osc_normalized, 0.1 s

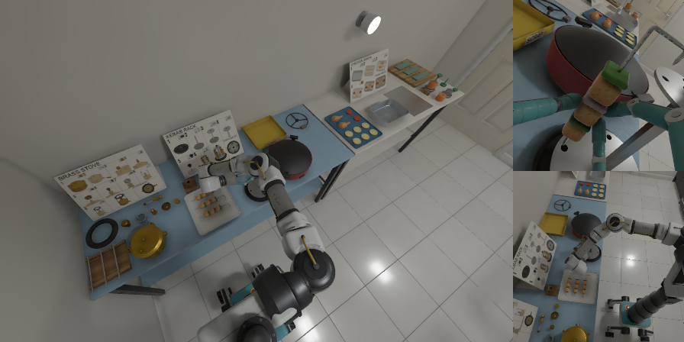R 589 -348 132, 3 -93 -35, -100 -4 2, 19, tips 0 -26 199, 7 7 197, -10 6 197. Base. Camera 41 -41 1130, 46 -27 -85, -50 -86 0

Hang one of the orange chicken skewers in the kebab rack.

[-0.005, 0.000, -0.005, 0.000, 0.000, 0.000, 0.95, 0.000, 0.000, 0.000, 0.000, 0.000, 0.000, 0.000, 0.000, 0.000, 0.000, 0.000, 0.000]
